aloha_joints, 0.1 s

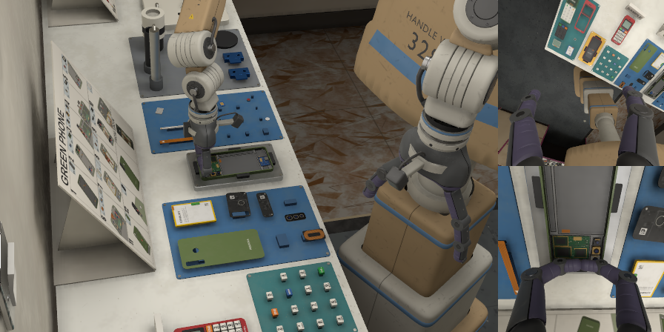R joints 46 66 -87 98 -50 -20 52, 262 -421 14, 3 4 -100, 49 87 5, 0, tips 0 -7 128, 0 6 129. L joints 129 10 -107 89 -82 38 -104, 386 137 416, 0 0 -100, 0 -100 0, 126, tips 0 75 146, 0 -74 147. Torso joints 597. Base. Camera 1002 404 1096, -53 -49 -69, -72 69 6
[2.250, 0.182, -1.872, 1.557, -1.424, 0.662, -1.820, 1.00, 0.000, 0.075, 0.146, 0.000, -0.074, 0.147, 0.797, 1.154, -1.526, 1.702, -0.869, -0.341, 0.915, 0.00, 0.000, -0.007, 0.128, 0.000, 0.006, 0.129, 0.597, 0.000, 0.000, 0.000]

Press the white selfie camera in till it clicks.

[2.252, 0.184, -1.869, 1.562, -1.425, 0.662, -1.817, 1.00, 0.000, 0.075, 0.146, 0.000, -0.074, 0.147, 0.808, 1.174, -1.517, 1.737, -0.896, -0.343, 0.932, 0.03, 0.000, -0.013, 0.130, 0.000, 0.012, 0.131, 0.597, 0.000, 0.000, 0.000]
